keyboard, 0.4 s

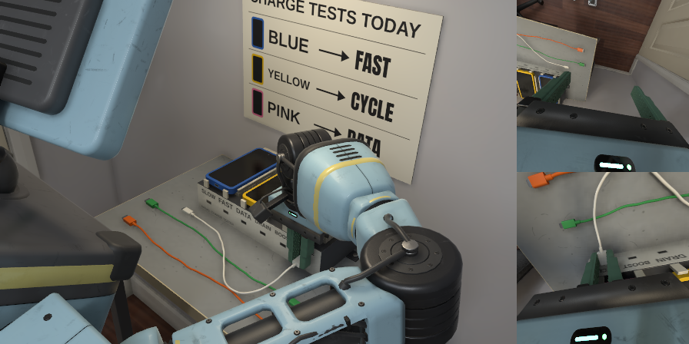R 73 587 672, 0 100 0, -73 0 68, 15. L -347 302 887, 0 100 0, -74 0 67, 110. Base. Camera 1476, 0 52 85, 100 0 0

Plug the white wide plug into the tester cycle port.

R> a1 s1 z14
